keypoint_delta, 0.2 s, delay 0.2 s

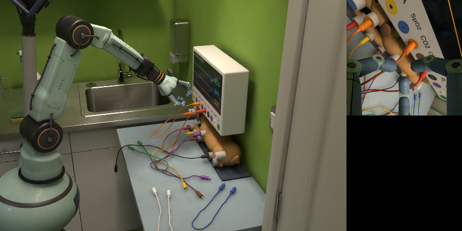R 51 660 1552, 72 69 13, 51 -38 -77, 25, tips 0 -21 133, 17 10 133, -18 10 132. Camera 887, 0 43 90, 100 1 0

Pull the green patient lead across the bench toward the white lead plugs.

R477499444490502517510481538t500501500i500500500m500500500
